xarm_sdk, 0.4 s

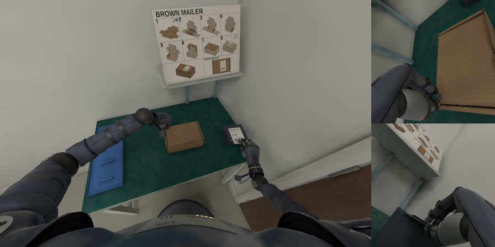R 484 -321 831, 90 10 -42, 41 5 91, 0, tips 15 40 124, 21 52 125, 4 53 125, -13 51 122, -27 50 110. L 549 118 886, 12 16 -98, -70 72 3, 0, tips 15 -43 123, 21 -53 126, 4 -50 125, -12 -51 121, -27 -52 109. Base. Head 0 52. Camera 125 0 1469, 62 0 -79, 0 -100 0
right.set_servo_cartesian([483.8, -321.3, 830.8, 114.6, 0.3, 96.3])
right.set_gripper_position(0)
right.move_thumb(15.3, 40.0, 123.7)
right.move_index(21.2, 52.0, 124.7)
right.move_middle(4.4, 52.5, 124.8)
right.move_ring(-13.1, 50.6, 122.0)
right.move_little(-27.1, 50.2, 109.6)
left.set_servo_cartesian([548.8, 117.7, 886.2, 178.3, 11.2, -136.1])
left.set_gripper_position(0)
left.move_thumb(14.7, -42.9, 123.4)
left.move_index(21.4, -52.6, 125.7)
left.move_middle(3.9, -49.9, 125.1)
left.move_ring(-12.2, -50.5, 121.1)
left.move_little(-27.0, -52.4, 109.4)
base.move(0.0, 0.0, 0.0)
head.move(0.0, 52.0)

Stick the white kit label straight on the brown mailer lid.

right.set_servo_cartesian([472.6, -315.2, 867.5, 111.8, 0.2, 97.2])
right.move_thumb(16.4, 52.2, 119.2)
right.move_index(20.6, 45.5, 122.0)
right.move_middle(4.5, 48.9, 123.0)
right.move_ring(-11.9, 47.6, 120.6)
right.move_little(-27.2, 50.1, 109.6)
left.set_servo_cartesian([548.9, 117.6, 886.2, 178.3, 11.2, -136.1])
left.move_thumb(14.7, -45.6, 123.0)
left.move_index(20.8, -49.7, 124.6)
left.move_middle(3.7, -49.0, 125.1)
left.move_ring(-12.2, -50.0, 121.2)
left.move_little(-27.0, -52.5, 109.4)
head.move(0.1, 51.9)
